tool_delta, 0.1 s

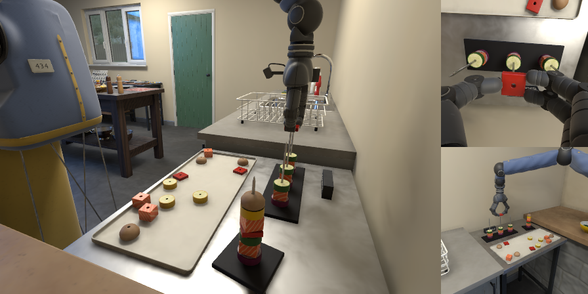R 191 159 593, 0 100 0, 37 0 93, 31, tips 0 -29 158, 15 25 160, -15 25 159. Camera 340, 0 34 94, 100 -1 0

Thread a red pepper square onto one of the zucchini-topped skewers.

R501500504500500501485t500503499i500497499m500498499
